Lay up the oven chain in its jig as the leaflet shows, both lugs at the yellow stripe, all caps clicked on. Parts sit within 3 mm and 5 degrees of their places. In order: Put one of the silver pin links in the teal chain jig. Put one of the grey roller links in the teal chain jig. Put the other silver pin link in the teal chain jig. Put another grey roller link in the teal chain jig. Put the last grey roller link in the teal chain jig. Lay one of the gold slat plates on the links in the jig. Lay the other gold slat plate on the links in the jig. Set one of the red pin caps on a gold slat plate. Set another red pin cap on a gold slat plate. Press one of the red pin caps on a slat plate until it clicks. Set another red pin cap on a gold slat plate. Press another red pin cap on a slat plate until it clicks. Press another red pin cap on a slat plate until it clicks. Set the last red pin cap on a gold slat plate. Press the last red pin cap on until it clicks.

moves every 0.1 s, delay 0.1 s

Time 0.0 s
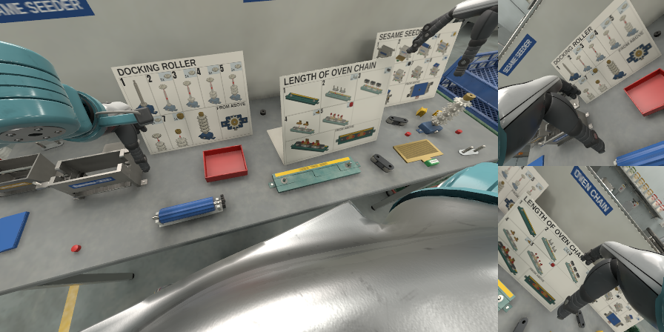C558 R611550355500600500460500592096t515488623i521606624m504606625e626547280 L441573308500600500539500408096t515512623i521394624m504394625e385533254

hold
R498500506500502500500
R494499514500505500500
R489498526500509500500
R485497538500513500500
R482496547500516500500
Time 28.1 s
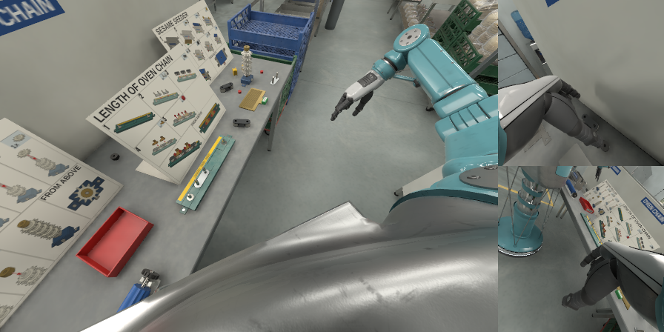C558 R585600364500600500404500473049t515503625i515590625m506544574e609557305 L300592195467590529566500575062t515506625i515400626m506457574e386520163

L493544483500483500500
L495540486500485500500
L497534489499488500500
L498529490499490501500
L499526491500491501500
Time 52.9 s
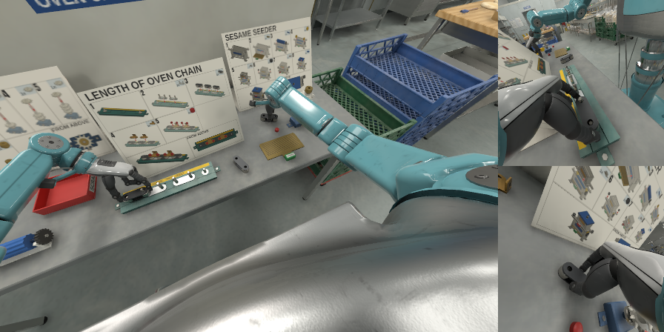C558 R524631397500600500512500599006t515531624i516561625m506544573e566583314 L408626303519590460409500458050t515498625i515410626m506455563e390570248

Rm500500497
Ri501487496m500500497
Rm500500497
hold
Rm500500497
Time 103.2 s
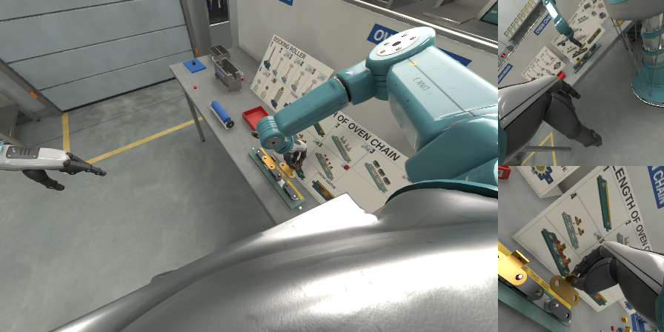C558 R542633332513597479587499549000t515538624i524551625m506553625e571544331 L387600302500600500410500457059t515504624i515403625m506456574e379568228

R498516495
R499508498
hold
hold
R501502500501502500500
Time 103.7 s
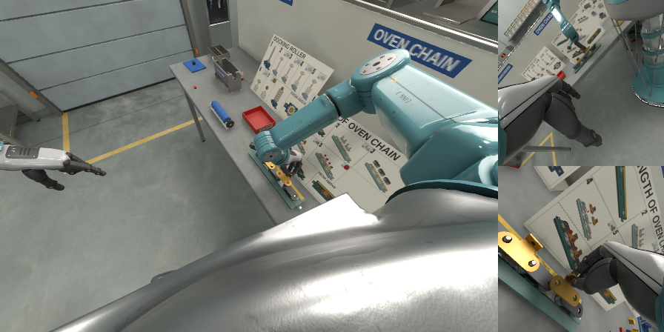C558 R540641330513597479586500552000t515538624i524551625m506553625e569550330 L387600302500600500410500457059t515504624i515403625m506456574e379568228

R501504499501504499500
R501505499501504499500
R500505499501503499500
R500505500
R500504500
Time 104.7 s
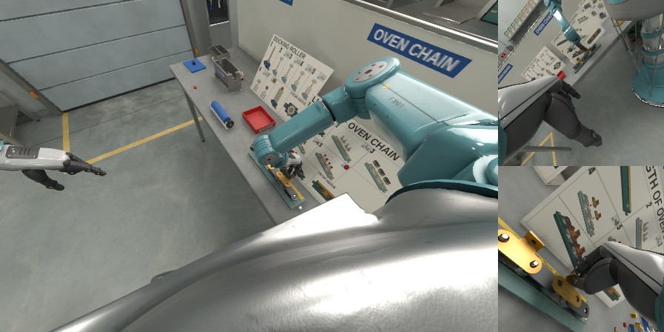C558 R541646330513597480588498547000t515539624i524552626m506554625e567554330 L387600302500600500410500457059t515504624i515403625m506456574e378568228

Re503508497
hold
hold
hold
Rt503515495i497490496m500491495
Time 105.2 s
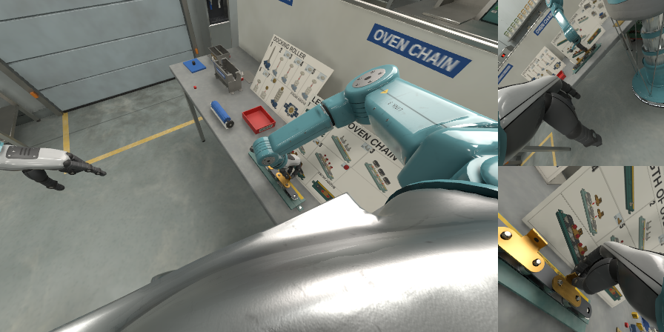C558 R541647330513597480588498547000t515539623i525552626m506554626e568557329 L387600302500600500410500457059t515504624i515403625m506456574e378568228

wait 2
R499500499502500496500
R498498499505500492500
R497498498507499491500
R497499498507499491500
R498500499505500492500
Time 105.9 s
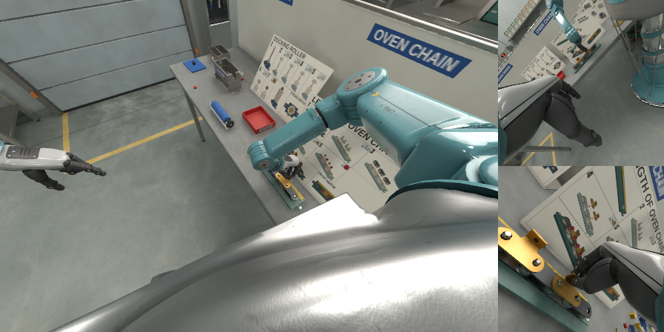C558 R540646329522597486587487547000t515539624i525552626m507554625e563559329 L387600302500600500410500457059t515504624i515403625m506456574e379568228

R498500499504500493500
hold
hold
R500501500
hold
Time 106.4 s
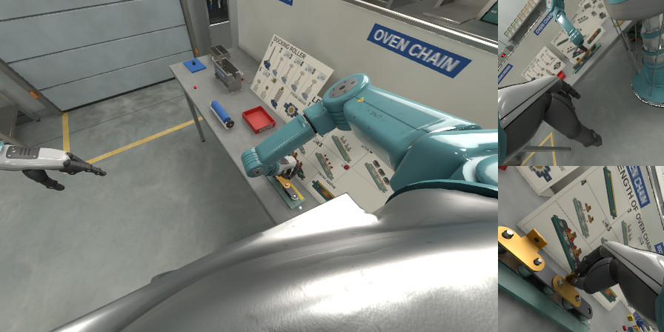C558 R540646329531595492585476546000t515539624i525552626m507554625e557561329 L387600302500600500410500457059t515504624i515403625m506456574e379568228

hold
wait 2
R500500500t502508497i498495498m499495497 L497501497500497500500
Rt499500500i500499500m500499500 L493502494500494500500t501497500i501502500
Rt500499500i500501500m500501500 L488503489500490500500t501491500i501508500
Rt500498500i500502500m500502500 L486504486500486500500t500488500i500511500
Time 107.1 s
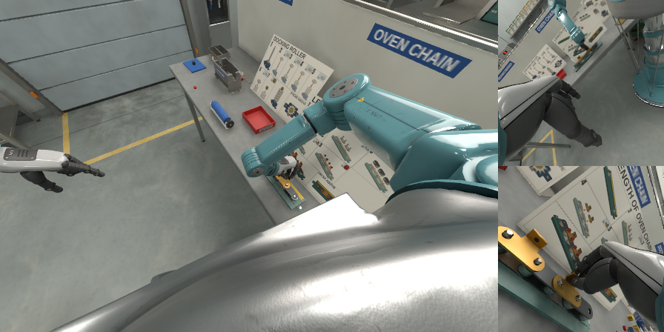C558 R540646329530595492586477546001t515538624i525553626m506555626e557561329 L385601300500600500412500452056t515502624i515404626m506456574e377568224

R500500500t500498500i500502500 L483507484500483500500t500488500i500511500
R500498500t500497500i500503500m500503500 L482508483500482500500t500489500i500511500
R500491500t500491500i500510500m500507500 L481509482500482500500t500489500i500511500
R500484500t501493500 L481509482500482500500t500490500i500512500
R500482500t501496500i499507499 L482510482500482500500t500491500i500510500
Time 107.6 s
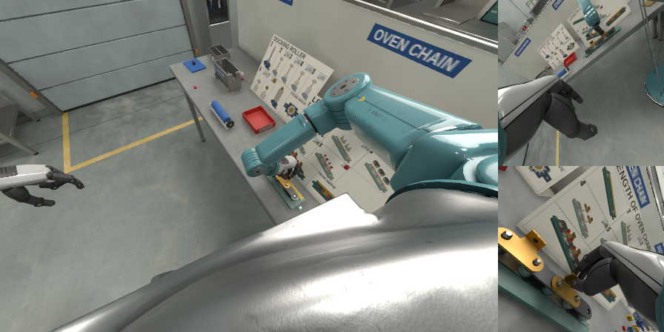C558 R540645329530595492585477546009t515534624i525557626m506559626e558560329 L377604292500600500429500430033t515486625i515420626m506456574e376567210

R499484500500498500500t501500500i499502499 L482510483500482500500t500493500i500506500
R497486500501495502500t500495500i499505500m500506500 L482511483500482500500t500498500i500503500
R493488499501491504500i500506500e501488503 L481511483500481500500e499483472
R488489498501488505500 L482511482500481500500t500497499i500506499
R485490497500486505500m500502500 L482511482500482500500t500498500i500501500
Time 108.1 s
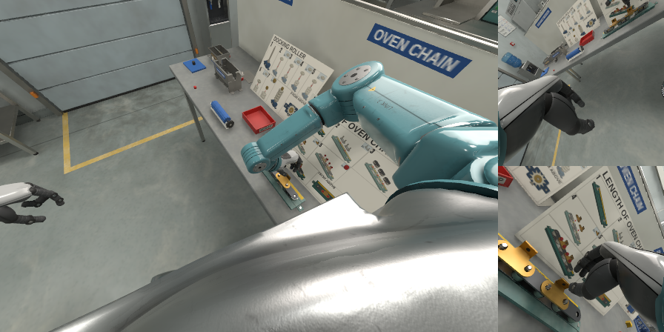C558 R538637329528596495583479552026t515527624i524567625m506567626e560555330 L367610283500600500456500410020t515478625i515430626m506456574e375562195

R483492497500486506500 L482511483500482500500t500497499i500503499
R482493498500486506500 L481510483500482500500t500499500i500498500
R482494499500486506500 L482509483500483501500
R482495498500486506500 L483509484500484501500t500501501e499475489
R482495498499486506500 L485507486500485500500e502491490
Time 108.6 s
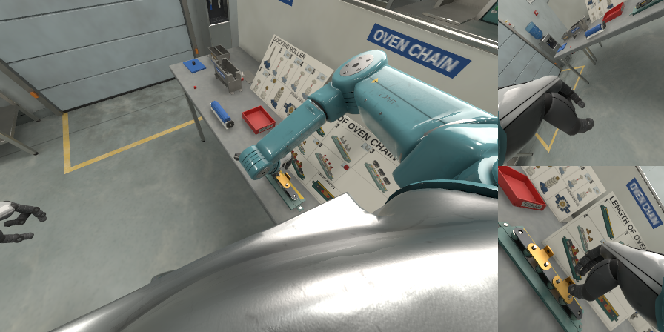C558 R529633328518598501569486571029t515525624i524569625m506569626e559551331 L357615274500600500488500401016t515475624i516432625m506456574e374550185

R482496498499486506500 L485506486500485500500
R481496498499486506500 L486505486500487500500
R481496499498485506500e497491501 L489503489500490500500
R481497499498486506500e501494501 L494502494500494501500
R483497499498487505500e507501500 L498501498
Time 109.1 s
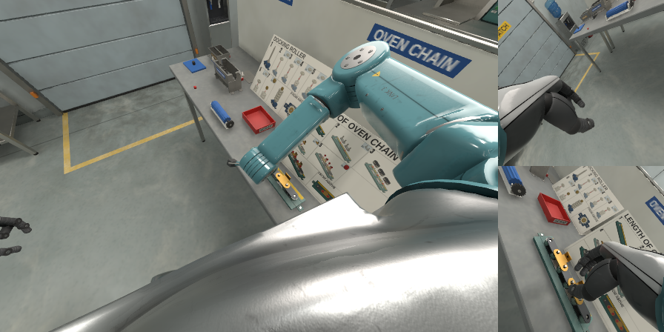C558 R518630327506600502546495589029t515525624i524569625m506569626e558547332 L350618267500600500513500401017t515476625i516431625m506456574e377551178

R487498499498490504500e508504499
R490498500498492503500
R494500499499495502500
R497500500
hold
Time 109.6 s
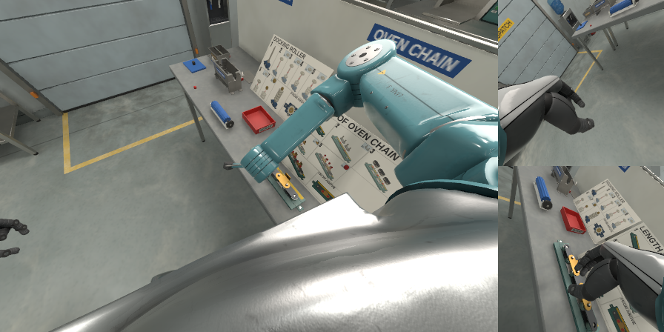C558 R512629327500600500533500594029t515525624i524569625m506569626e560547332 L349618266500600500514500401017t515476625i516431625m506456574e377551178

hold
hold
B501501497
B502503492
R500500500 B505505485
B507508477
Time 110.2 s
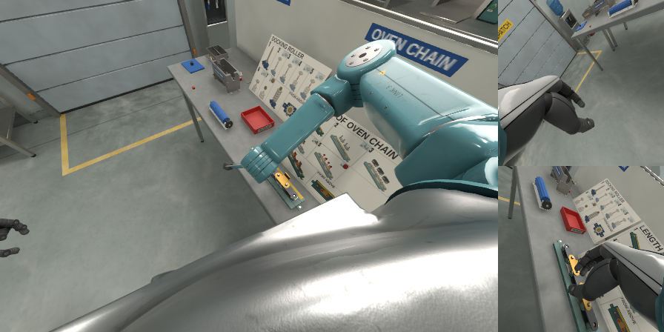C558 R512629327500600500533500594029t515525624i524569625m506569626e559547332 L349618266499600500514500401017t515476625i516431625m506456574e378551178

B509510469
B511512463
B514514457
B516516450
B517518444
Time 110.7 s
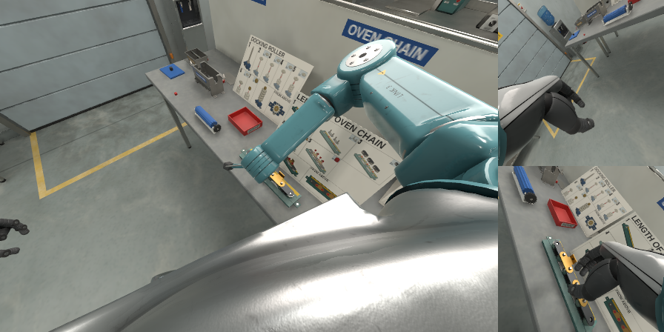C558 R512629327500600500533500594029t515525624i524569625m506569626e559547333 L349618267499600500514500401017t515476625i516431625m506456574e379551176

B519520439
B521521434
B522522430
B523523426
B525525423
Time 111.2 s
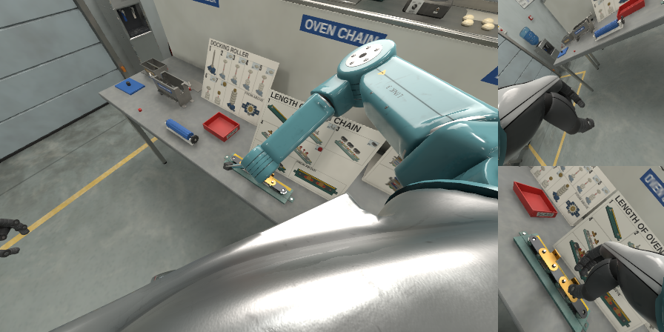C558 R512629327500600500533500594029t515525624i524569625m506569626e559547333 L349618266500600500514500401017t515476625i516431625m506456574e380551174

B526525420
B526526418
B526526417
B527526417
B527526417
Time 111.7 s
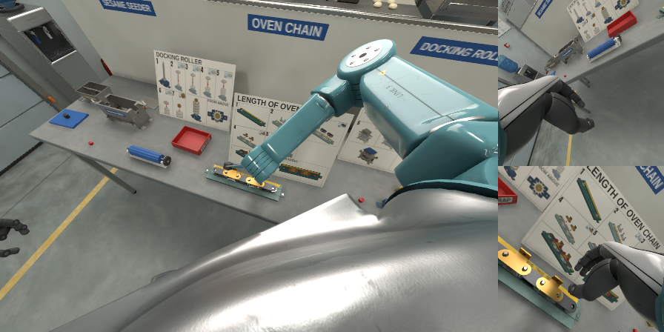C558 R512629327500600500533500594029t515525624i524569625m506569626e558547333 L349618266500600500514500401017t515476625i516431625m506456574e381551174

B526526418
B526525419
B525525421
B524524423
B523523427
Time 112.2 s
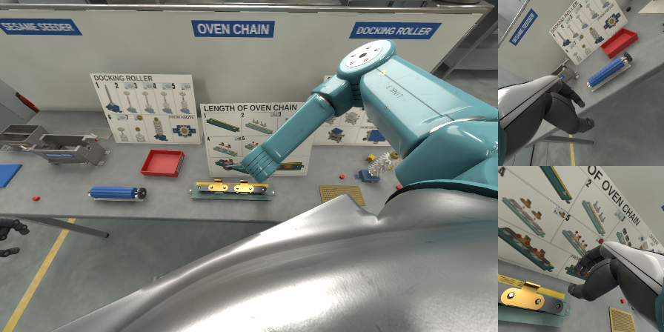C558 R512629327500600500533500594029t515525624i524569625m506569626e558547333 L349618266500600500514500401017t515476625i516431625m506456574e380551174

B522522431
B520521436
B519519441
B517517446
B515515452
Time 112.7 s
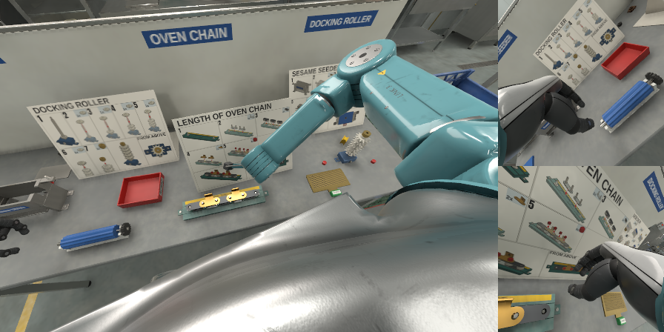C558 R512629327500600500533500594029t515525624i524569625m506569626e559547333 L349618266500600500514500401017t515476625i516431625m506456574e380551175

B513514458
B510512465
B508509472
B506506479
B504504487
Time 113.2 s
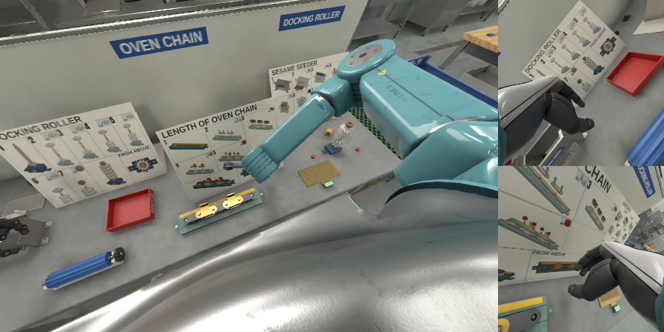C558 R512629327500600500533500594029t515525624i524569625m506569626e560547332 L349618266500600500514500401017t515476625i516431625m506456574e378551177

B502502494
hold
hold
hold
hold
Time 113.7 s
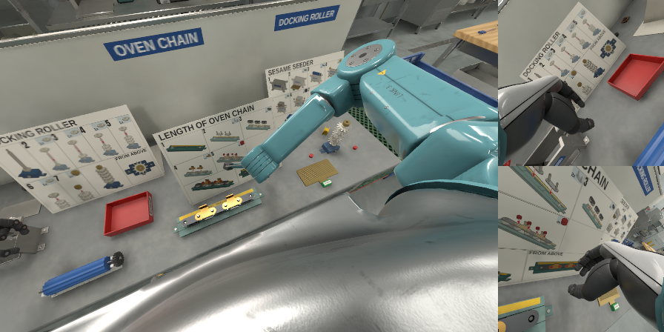C558 R512629327500600500533500594029t515525624i524569625m506569626e560547332 L349618266500600500514500401017t515476625i516431625m506456574e377551178

hold
R508501504500498500500 L495501494500497500500
R517502510500495500500e527500497 L490503488500493500500
R528503516500491500500e548505491 L484505481500488500500
R536504521500489500500e562504485 L479506475500485500500
R544505525500487500500e569499477 L475508470500482500500
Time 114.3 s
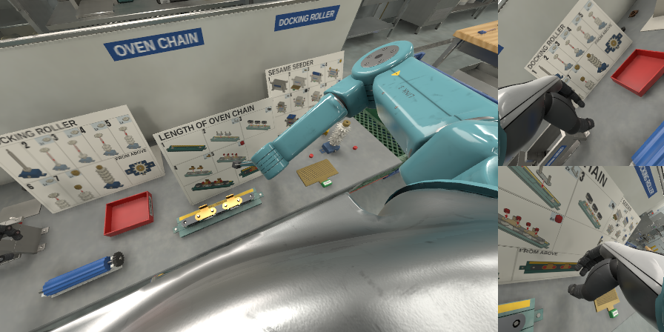C558 R518630331500600500526500597029t515525624i524569625m506569626e571548330 L346619262500600500524500403017t515476625i516431625m506456574e380555175

R546505527500486501500e569496469 L472509468500481500500
R548505528500485500500e564493464 L472509468499481500500
R548505528500485500500e555493461 L472509468499480500500
R548505528500486500500e546493461 L472510468500480501500
R548506528501486501500 L472510468500481501500
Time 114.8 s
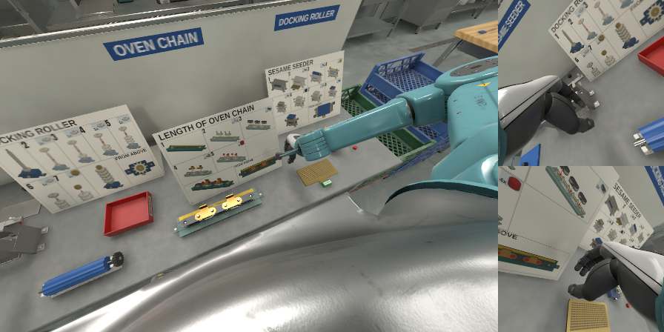C558 R542633345500600499501501600029t515525624i524569625m506569626e604546314 L331623246500600500555500416017t515476625i516431625m506456574e386560169

R547508528501485501500 L473511468499481500500
R546510528500485500500 L472511469499480500500
R544514526500486500500 L473513470500480500500
R540518524500487500500 L473514470500481501500
R531521518500489500500 L474516469500481501500
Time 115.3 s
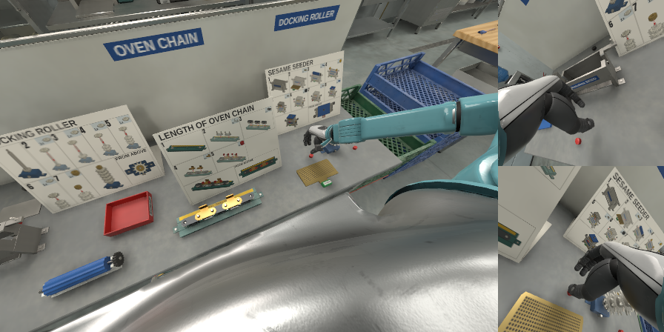C558 R569639360500600500473500596029t515525624i524569625m506569626e617543300 L315630227501600501583500444017t515476625i516431625m506456574e388565168

R520521512500491501500 L474518470500480500500
R510517506500494500500 L475521472500481500500
R503511503501497500500 L477522475499482501500
R500506501 L483523481499484501500
R500502500500500500500 L489521488500487501500
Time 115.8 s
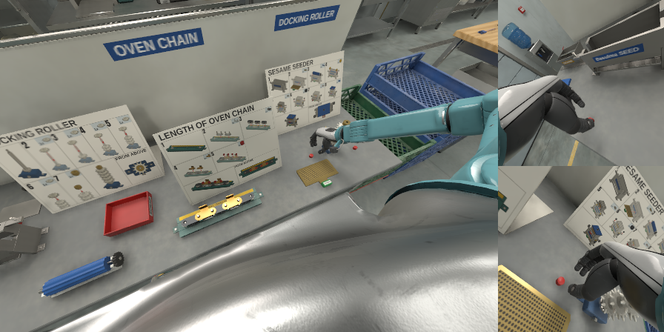C558 R577648365500600500461500592029t515525624i524569625m506569626e614546303 L302641213500600500597500475017t515476625i516431625m506456574e387571175

L495516494500491500500
L498511498500495500500
L500505500
L500502500
L500500500
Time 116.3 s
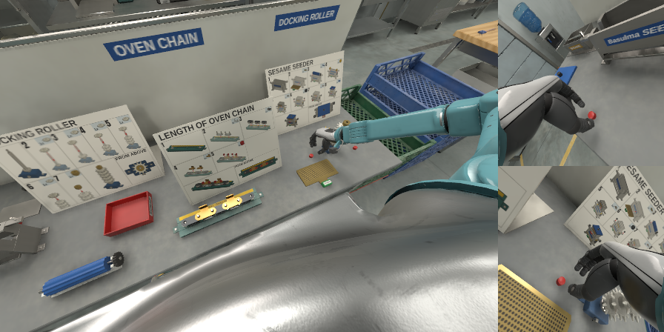C558 R577648365500600500461500592029t515525624i524569625m506569626e614546303 L300647210500600501599500486017t515476625i516431625m506456574e387574179

hold
hold
R496505497
R492511494t500502500i500498500m500496499
R492516495500499500500t500505500i500496500m500494499
R495518497m500495500
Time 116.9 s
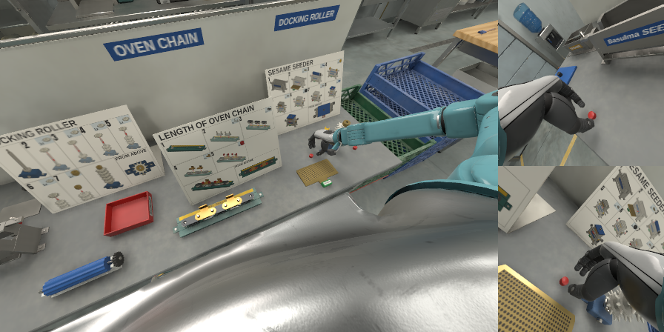C558 R575651363500600500461500592027t515526624i524568625m506567625e613549304 L300647211500600501599500486017t515476625i516431625m506456574e387574179

R497516498t500504500i500496500m500496500
R499512499t500503500i500496500m500496500
R500507500t500503500i500496500m500495500
R500504500t500503500i500496500m500495500
R500502500t500504500i500496500m500495500
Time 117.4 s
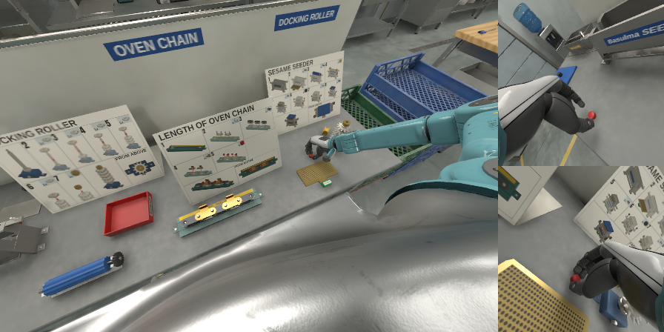C558 R574657363500600500461500592016t515531624i524563625m506561625e611553305 L300647210500600501599500486017t515476625i516431625m506456574e387574179

Rt500499500i500496500m500501500
Ri500495500m500501500
Rt500503499i499500500m500498499
Rt500508498i499499499m500495498
R500499500
